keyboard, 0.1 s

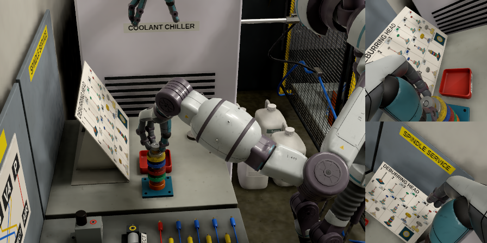R -93 578 1672, 0 100 0, -97 0 -24, 119, tips 21 -14 152, 30 130 154, 6 130 155. L -84 861 1323, 0 100 0, 67 0 -74, 20, tips 29 -36 153, 29 -79 155, 5 -73 154. Camera 1033, 0 51 86, 100 0 0

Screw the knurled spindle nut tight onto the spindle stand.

L> q3 x16 thumb -2 0 0 index 1 1 0
